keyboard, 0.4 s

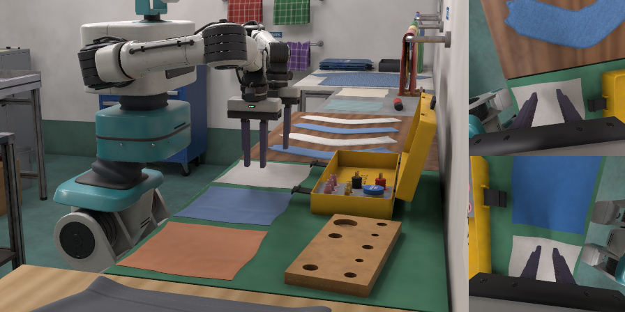R 51 404 1614, 1 100 6, -96 0 29, 30. L 115 403 1823, -2 100 -6, 95 0 -31, 50. Base. Camera 1265, 0 23 97, 100 1 0

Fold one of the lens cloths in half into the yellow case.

R> a1 f1 w1 z20 L> a1 f2
